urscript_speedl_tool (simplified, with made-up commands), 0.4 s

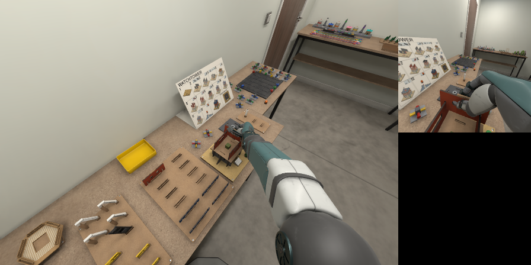R 175 582 488, -38 81 45, 67 -9 74, 0, tips 16 41 123, 24 53 125, 6 53 125. Base. Head 91 50. Camera 732, 0 77 64, 100 0 0

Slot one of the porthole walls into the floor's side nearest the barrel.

speedl(in_tool([-0.005, -0.001, 0.006, 0.00, -0.01, -0.01]), a=5)
rq_move(255)
set_thumb([0.000, 0.000, 0.000])
set_index([0.000, 0.000, 0.000])
set_middle([0.000, 0.000, 0.000])
set_base([0.000, 0.000, 0.000])
set_head([0.00, 0.00])
